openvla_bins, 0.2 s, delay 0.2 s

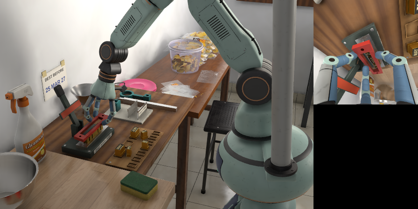R -218 48 1382, -29 89 34, 20 40 -89, 44, tips 0 -32 147, 28 18 147, -21 12 145. Base. Camera 764, 0 -89 -46

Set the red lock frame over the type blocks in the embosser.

128 130 128 125 113 126 55 128 131 126 127 127 127 130 127 127 128 128 128
